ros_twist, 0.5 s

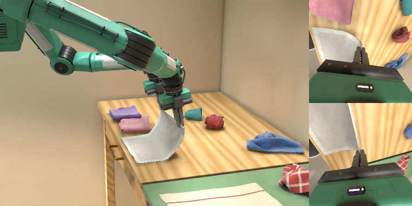R 665 -37 275, 20 -2 -98, 98 0 20, 3. L 662 177 274, 21 -1 -98, 98 0 21, 3. Base. Camera 153 -1532 846, 25 92 -30, 96 -27 0

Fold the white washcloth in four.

right_twist: {linear: {x: 0.052, y: -0.001, z: -0.034}, angular: {x: 0.01, y: 0.07, z: -0.01}}
right_gripper: {position: 0.005}
left_twist: {linear: {x: 0.052, y: 0.001, z: -0.032}, angular: {x: -0.01, y: 0.07, z: 0.00}}
left_gripper: {position: 0.004}
cmd_vel: {linear: {x: 0.000, y: 0.000}, angular: {z: 0.000}}
